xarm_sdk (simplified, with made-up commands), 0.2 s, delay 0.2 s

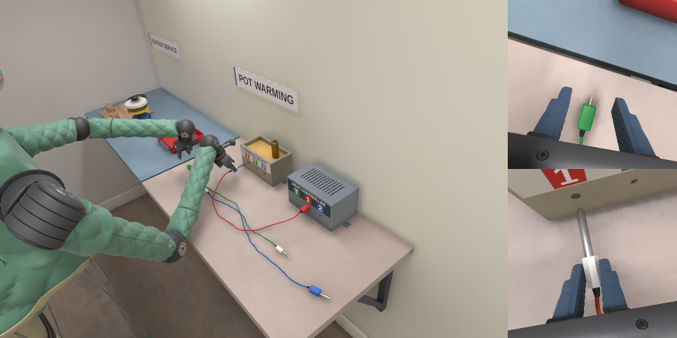R 899 63 978, 46 -9 -89, -19 -98 0, 17. L 816 340 1005, 5 44 -90, 99 -11 0, 46. Camera 6 -1039 1967, 56 60 -58, 67 -73 -10
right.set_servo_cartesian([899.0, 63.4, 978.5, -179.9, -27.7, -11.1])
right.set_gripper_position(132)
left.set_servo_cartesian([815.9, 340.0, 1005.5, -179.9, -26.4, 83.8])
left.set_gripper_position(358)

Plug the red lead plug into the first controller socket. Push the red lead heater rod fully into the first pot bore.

right.set_servo_cartesian([907.4, 63.1, 976.6, -180.2, -27.6, -10.9])
right.set_gripper_position(0)
left.set_servo_cartesian([815.8, 340.1, 1005.4, -179.9, -26.4, 83.8])
